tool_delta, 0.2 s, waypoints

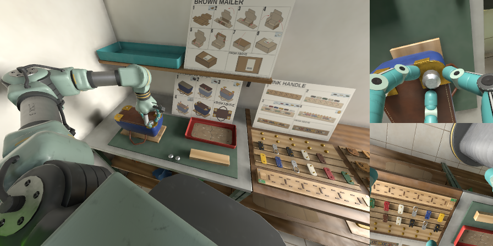R 456 288 7, 0 100 0, -86 0 51, 142, tips 0 -82 147, 71 41 146, -71 41 146. L -174 449 439, 0 100 0, 1 0 -100, 34, tips 0 25 147, 22 -13 147, -21 -13 146. Base. Camera 1406, 0 72 69, 100 0 0

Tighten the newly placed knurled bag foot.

R500500500t500500500i500500500m500500500 L499500500500500423495t500496500i496502500m503502500 B500500500
